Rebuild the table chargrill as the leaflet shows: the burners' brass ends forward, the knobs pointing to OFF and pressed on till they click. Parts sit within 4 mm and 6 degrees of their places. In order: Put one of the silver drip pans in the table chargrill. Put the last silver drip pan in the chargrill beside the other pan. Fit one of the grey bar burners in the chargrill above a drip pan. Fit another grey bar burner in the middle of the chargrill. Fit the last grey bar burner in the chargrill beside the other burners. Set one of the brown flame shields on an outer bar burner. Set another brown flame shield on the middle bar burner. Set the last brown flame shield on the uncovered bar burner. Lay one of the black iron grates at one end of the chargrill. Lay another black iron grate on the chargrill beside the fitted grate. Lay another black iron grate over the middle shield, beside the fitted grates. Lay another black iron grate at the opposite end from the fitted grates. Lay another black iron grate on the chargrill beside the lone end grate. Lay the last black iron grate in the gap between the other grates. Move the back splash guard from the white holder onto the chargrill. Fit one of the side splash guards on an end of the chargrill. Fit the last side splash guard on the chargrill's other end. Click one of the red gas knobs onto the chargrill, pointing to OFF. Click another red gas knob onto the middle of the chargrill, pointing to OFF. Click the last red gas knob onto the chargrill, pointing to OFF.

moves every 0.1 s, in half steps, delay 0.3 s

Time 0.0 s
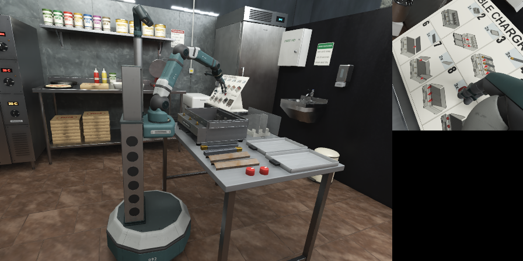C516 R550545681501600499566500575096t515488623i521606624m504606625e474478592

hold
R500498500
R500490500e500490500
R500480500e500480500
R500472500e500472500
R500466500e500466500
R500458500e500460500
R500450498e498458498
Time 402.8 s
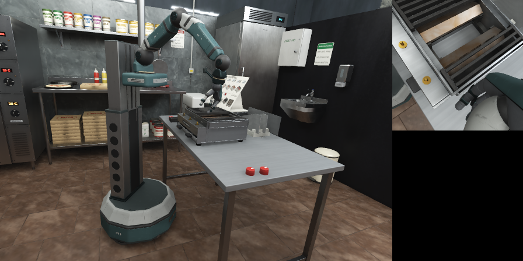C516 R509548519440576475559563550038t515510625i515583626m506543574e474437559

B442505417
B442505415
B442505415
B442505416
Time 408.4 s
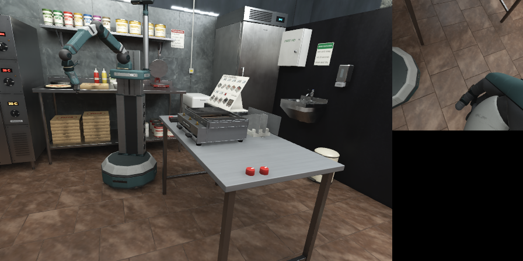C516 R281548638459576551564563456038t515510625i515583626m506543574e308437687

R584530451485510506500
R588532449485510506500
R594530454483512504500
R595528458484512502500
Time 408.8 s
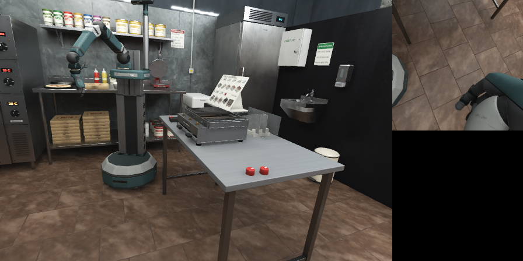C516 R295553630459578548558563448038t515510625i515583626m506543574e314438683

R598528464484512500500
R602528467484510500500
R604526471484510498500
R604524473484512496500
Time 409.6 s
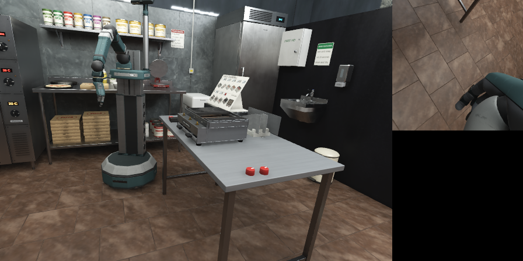C516 R338566613466587536547549426038t515510625i515583626m506543574e336444677

R609520498487510491500
R609518498485510488500
R608516502485508486500
R610516508487508487500
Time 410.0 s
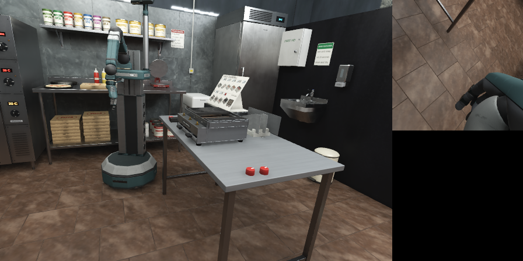C516 R361570611473592529543539419038t515510625i515583626m506543574e347446677

R609516514490508485500
R608512520490508485500
R608512526492508483500
R608512528492508481500
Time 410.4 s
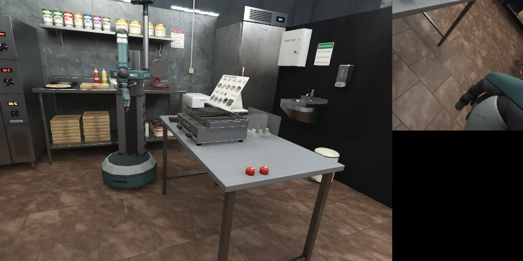C516 R384574611484596522541527413038t515510625i515583626m506543574e358449678

R606510528492508481500
R605510532494506481500
R602508539494506479500
R600506545496506479500
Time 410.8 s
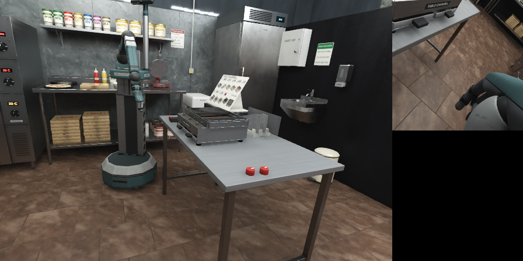C516 R408577616497599516538516409038t515510625i515583626m506543574e368451681

R599504551496506477500
R599504555498506478500
R594504557500504478500
R594504557500504478500
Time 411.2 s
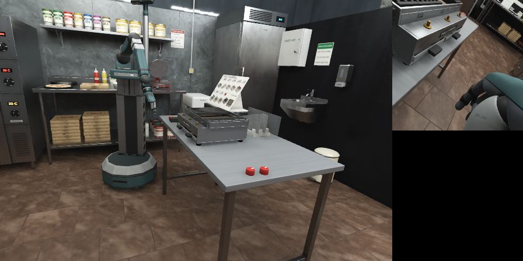C516 R430578624513598513536508407038t515510625i515583626m506543574e378454685

R592502560501504476500
R587500566503504476500
R581500573505502476500
R578500577505502476500
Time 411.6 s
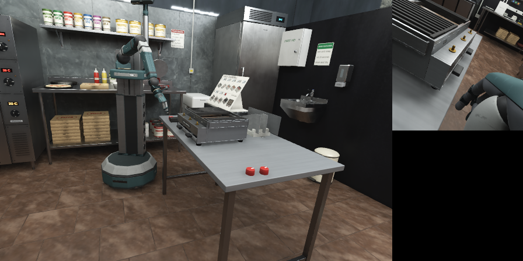C516 R451579636529595512533502406038t515510625i515583626m506543574e388457691

R578498579507502475500
R578498579507502475500
R569504572508500479500
R560514561508500483500
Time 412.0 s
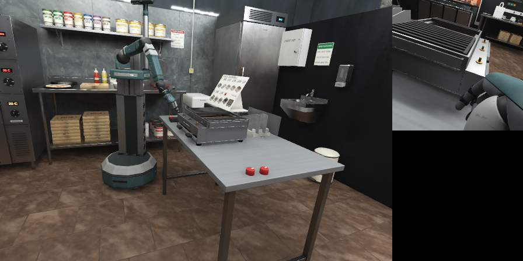C516 R468579652545588514532499405038t515510625i515583626m506543574e396459699

R538526538505500489500
R516534518501500494500
R503522506
R502506502500500498500
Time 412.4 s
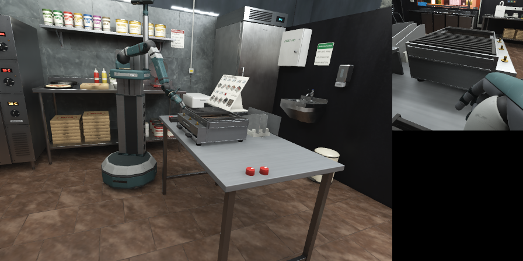C516 R482581666557580519531500405038t515510625i515583626m506543574e403463706

hold
hold
R496518500
R496536500500500502500
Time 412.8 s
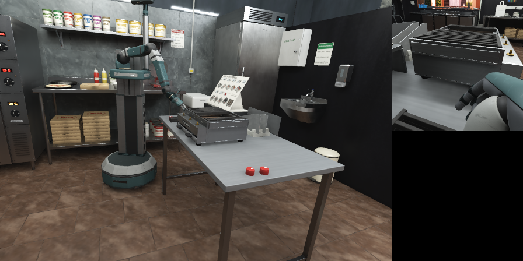C516 R484584667559578519531500405038t515510625i515583626m506543574e405468706

R496548500
R498550500
R498542500
R498532500
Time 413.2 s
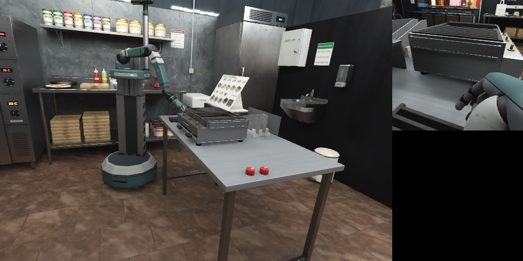C516 R483589667558579519531500405038t515510625i515583626m506543574e405472706

R498516500
hold
hold
Rt500505500i500495500
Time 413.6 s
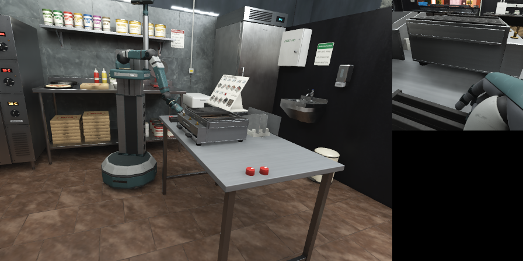C516 R483598667558579519531500405038t515510625i515583626m506543574e406480705

hold
Ri500495500
R500500500t500504500i500495500
Ri500495500
Rt500504500i500499500
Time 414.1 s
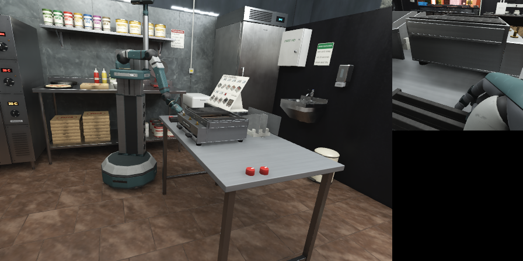C516 R483598667558579519531500405032t515514625i515579626m506543574e406480705

Rt501509498i501490498m500500499
Rt501521496i502479495m500500497
Rt503529492i504470491
Rm500500497
Rt502530492i503470491m500500497
Rm500500497
Rm500500497
hold
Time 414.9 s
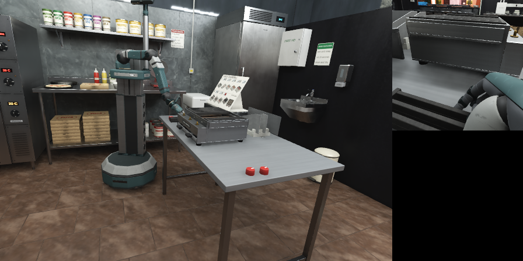C516 R483598667558579519531500405026t516518624i516575625m506544571e406481705

Rm500500497
hold
Rm500500497
R498488500
R498464500
R499436488m500501498
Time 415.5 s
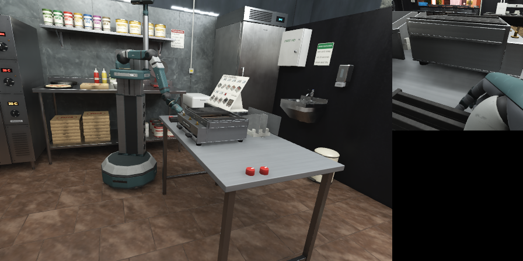C516 R483598667558579519531500405026t514518624i514575625m506544566e406481705

R497414474500504498500
R491406453500508498500
R489412434500510500500
R488420422500510500500
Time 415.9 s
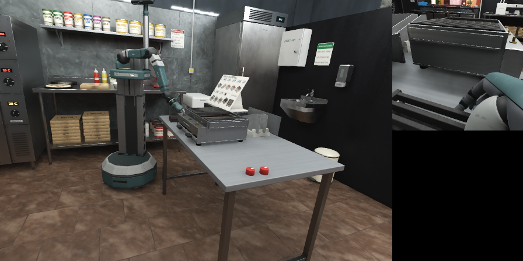C516 R483592666558579519531500405027t513518624i514575625m506544564e406475705

R487424418500512500500
R487422416500512500500
R487420416498510500500
R477428417498512500500
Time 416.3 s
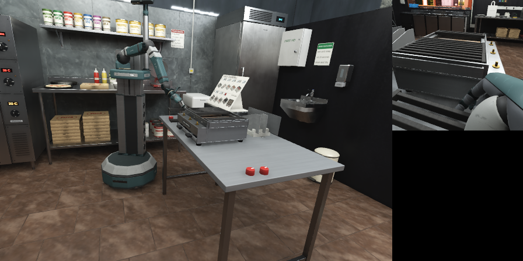C516 R481574653560579515524500403027t513518624i514575625m506545562e400462702

R463442415500514500500
R447458416500516500500
R430476418500516500500
R422488421498516500500t506530492
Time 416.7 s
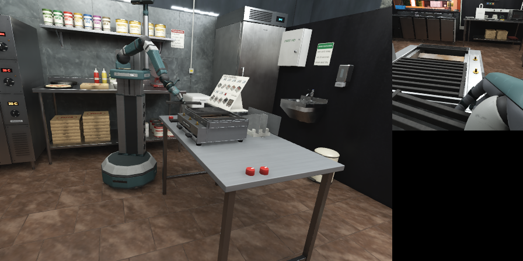C516 R479559635561579510516500401027t513518624i514575625m506545562e394456698

R420492423498516500500
R418494425500518500500
R418496425500518500500
R415496426498516500500
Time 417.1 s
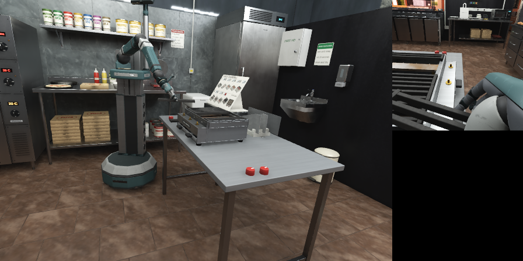C516 R466554617561579503504500400027t513518624i514575625m506545562e387454692

R413496430498516500500
R408494436500518500500
R404494441500518500500
R401494445500516500500
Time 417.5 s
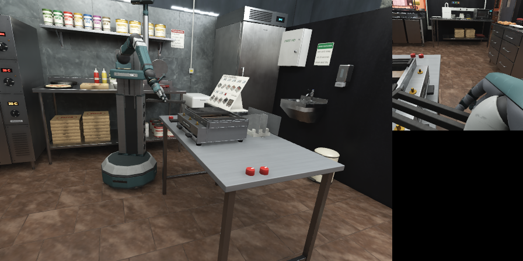C516 R449554601561579495492500400027t514518624i514575625m506545562e379455686

R401496447500516500500
R401494449498516500500
R399496449498516500500
R403494451500516500500
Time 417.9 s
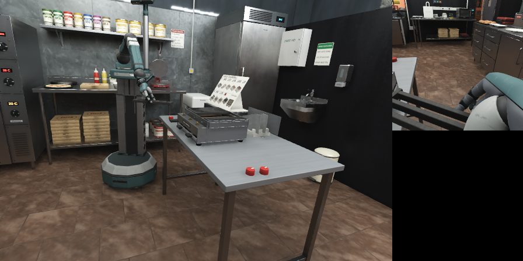C516 R429554587560579487479500402027t514518624i514575625m506545562e371455681

R410494456500514500500
R427494466500512500500
R446496474500508500500
R466494484500506500500t503530492
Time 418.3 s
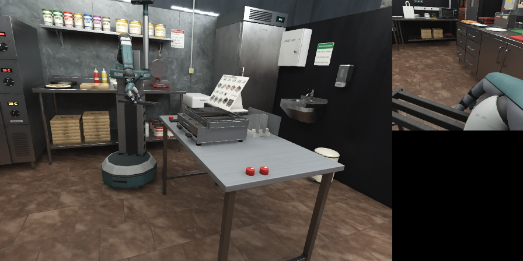C516 R409554576558579480467500405027t514518624i514575625m506545562e362456676

hold
R494494499
hold
hold
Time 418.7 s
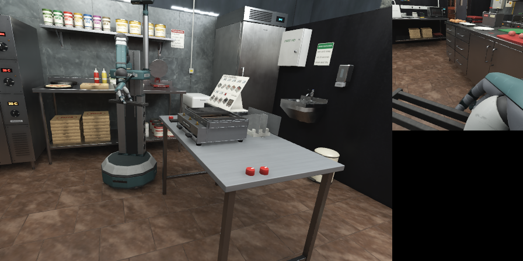C516 R397554570557579476461500408027t514518624i514575625m506545562e357457674

B503500500
B513500501
B527500503
B540500505
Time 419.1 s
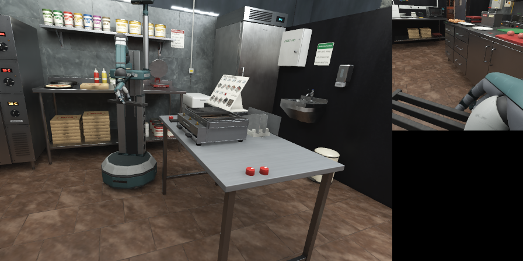C516 R397554569557579476461500408027t513518624i514575625m506545562e357457674

B550500506
R500496500 B557500507
B561501508
B560501508
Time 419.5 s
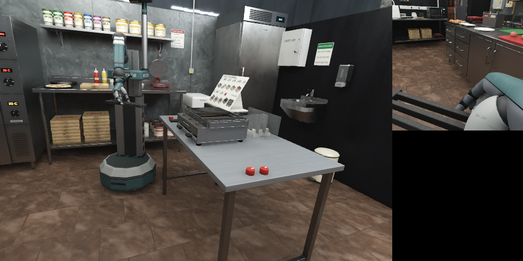C516 R398554557557579476461500408027t513518624i514575625m506545562e357457664

B556500505
B549500503
B538500504
B525500504
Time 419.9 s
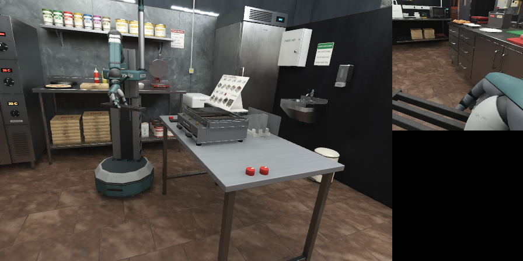C516 R402555532557579478464500407027t513518624i514575625m506545562e358457639

B511500502
B505500505
B506500514
B511500526
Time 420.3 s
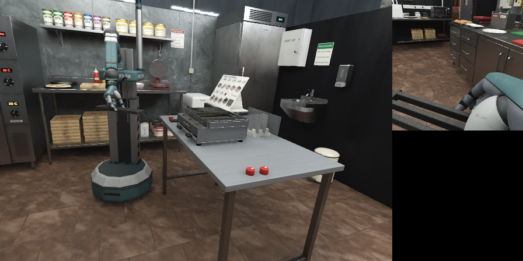C516 R403555518558579478465500407027t513518624i514575625m506545562e359457622

R502498498 B516501537
R502496502 B520501547
R502494504 B524501556
B527502564
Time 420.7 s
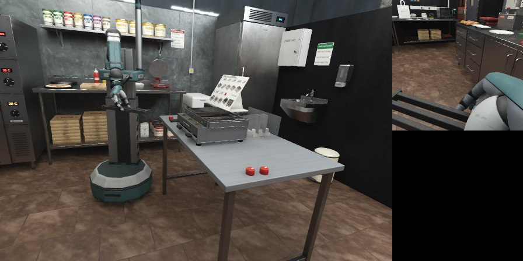C516 R414554519559579481470500405027t513518624i514575625m506545562e363457620

B530502571
R502496502 B532502574
B534503577
B535503579
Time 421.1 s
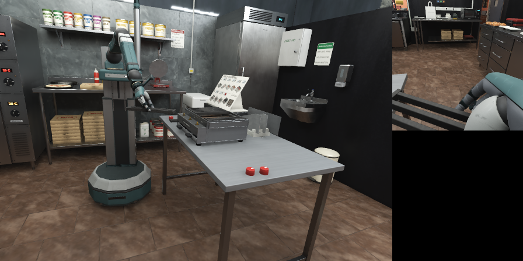C516 R448554526561579492487500401027t513518624i514575625m506545562e378457616

B534503578
B532503574
B531502571
B529502564
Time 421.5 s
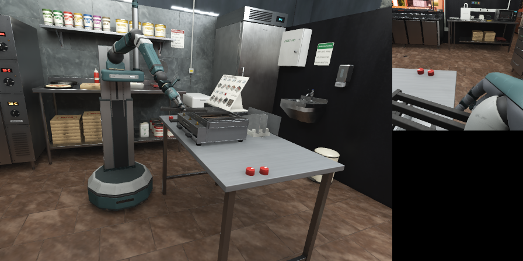C516 R490554543561579507511500401027t513518624i514575625m506545562e401457615

B526502559
R498494500 B522502551
B518501540
B513501530
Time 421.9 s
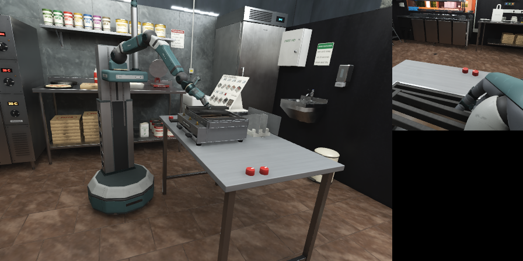C516 R523554567559579520531500405027t513518624i514575625m506545562e422457618

R494494497 B508501520
B504501510
R496492500
hold
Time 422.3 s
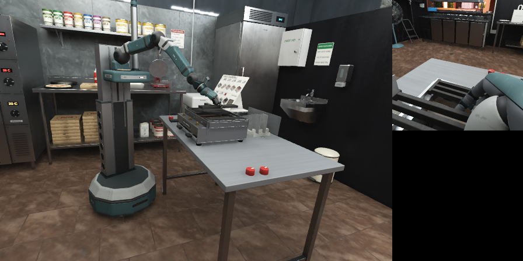C516 R539555582556579526542500409027t513518624i514575625m506545562e434457622

Rt506530492
hold
hold
hold
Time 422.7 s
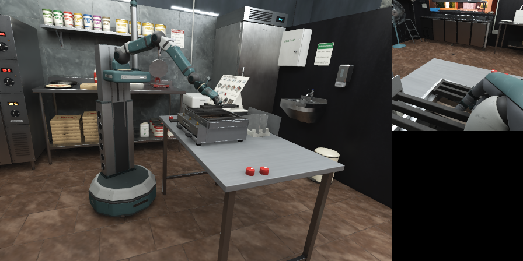C516 R540554583556579526542500409027t513518624i514575625m506545562e435457623

hold
R496494477500502500500 B500500500
R497494451500506500500
R497502433500508500500
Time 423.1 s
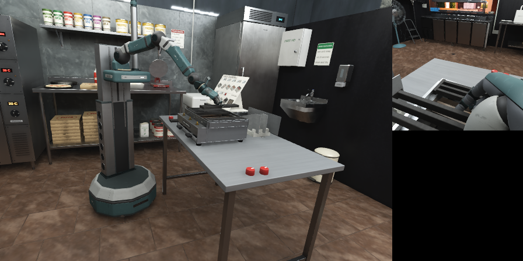C516 R540554583556579526542500409027t515518624i514575625m506545562e435457623

R497510431500508500500
R497520451
R496524477500502500500
R497516494
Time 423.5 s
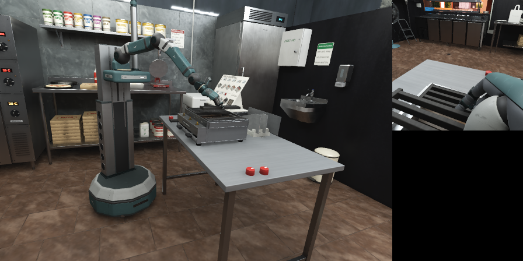C516 R540555572557579524538500408027t515518624i514575625m506545562e435461619

R496502498t503530492
hold
hold
hold
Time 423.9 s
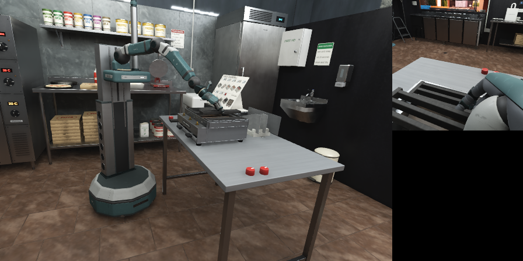C516 R540560568557579523537500407027t515518624i514575625m506545562e435468616

hold
hold
R498492500
hold
hold
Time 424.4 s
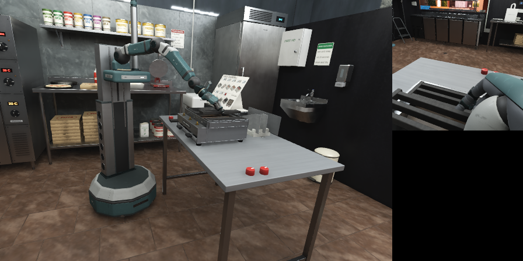C516 R540560568557579522536500407027t514518624i514575625m506545562e435468616

hold
R498506500498498500500
R498518500
R496524500498498502500
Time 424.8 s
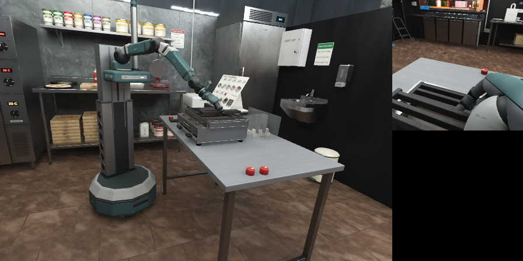C516 R540560568557579522536500407027t514518624i514575625m506545562e435467616

R498520500
R498516500
R498512500
hold
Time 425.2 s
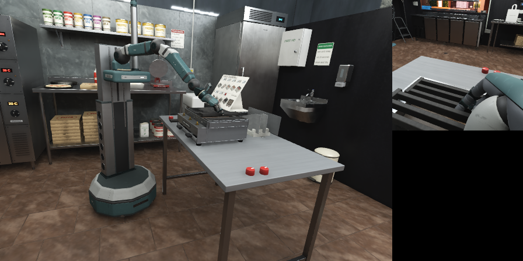C516 R540564567556580522538499407027t514518624i514575625m506545562e436471616

hold
hold
R500500500t503523495i504477495
Rt501508499i502492499
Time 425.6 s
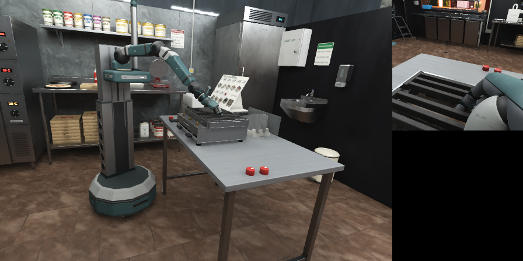C516 R540568567556580522538499407027t514518624i514575625m506545562e436474616

R498498502t500499500i500501500
Rt500498500i500502500
hold
hold
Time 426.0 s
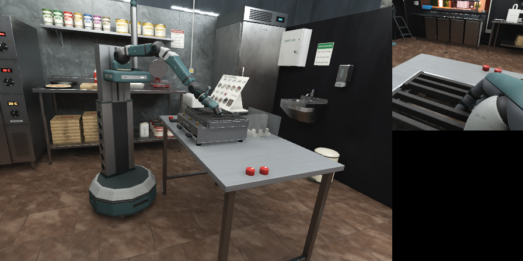C516 R540568567556580522538499407028t514517624i514576625m506545562e436474616

Ri500499500
Rt501504500i501496500m500499511
Rt501509499i501492499m500499510
Rt501512499i502488499m500500504
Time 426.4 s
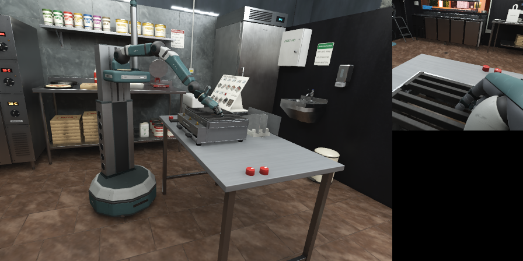C516 R540568568556580522538499407031t514516624i514578625m506545562e436474616

Ri502489499m500500497
Rt501508499i501492499m500500497
R500502500t501505499i501494499m500500497
Rt500504499i500496499m500500497
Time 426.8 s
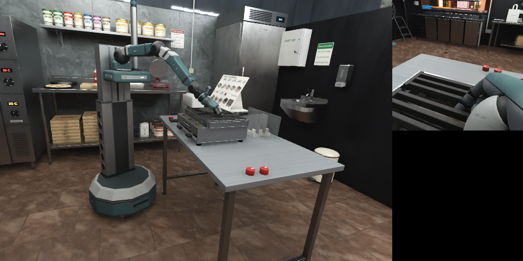C516 R540568568556580522538499407027t515518624i515577625m506544570e436474616

Rt500503500i500497500m500501498
Rm500500501
Rt500506500i501494500m500500501
R500500500498498500500t500506499m501500500
R502496500492494497500t500505499i500495499m500500499
R504494502484490496500t500503499i500496499
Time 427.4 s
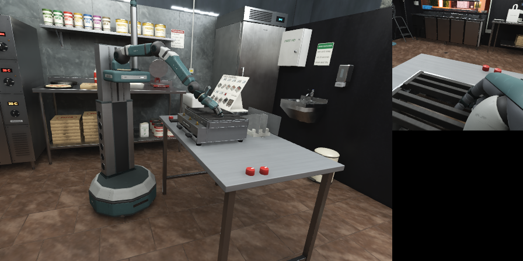C516 R540568568556580522538499407028t515517625i515578625m506544567e436474616

R504492504478486496500t500502500i500497500m500500501
R503492506476486495500t500504500m500500502
R503492506478488496500t500507499i501493499m500500501
R502496502484492496500i501493499m500500499
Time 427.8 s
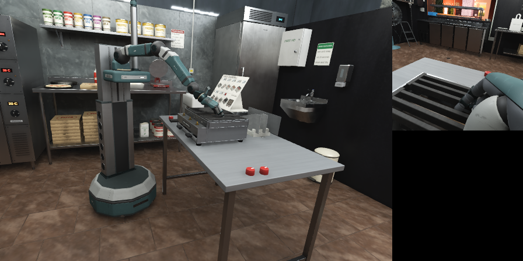C516 R540567568556581518542491410029t515517624i515578625m506544566e436474616

R502498496488494499500
R503500492t500505500i500499501
R503500488498500500500t500504500i500501501m500500501
R504500484t500503500m500500502
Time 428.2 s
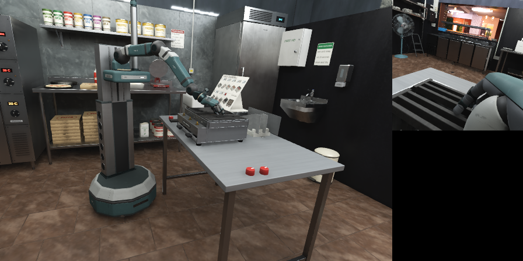C516 R540566568557581511549477416025t515518624i515573625m506544567e436473617

R504500482500502498500t500499500i500504500m500499507
R504500486t499499500m500500506
R501500492m500500505
hold
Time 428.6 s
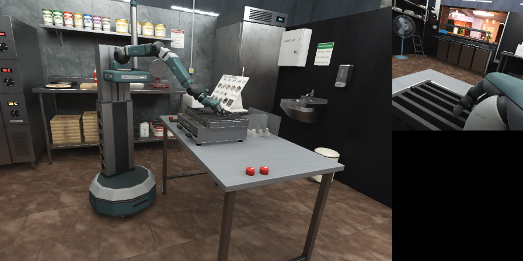C516 R541566566557582510549475417026t516517625i515573626m506544568e436474616

Rt498504500
Rt498504499
R498492500t498505499
R498472504t498506499
R500452514500498500500i500501500
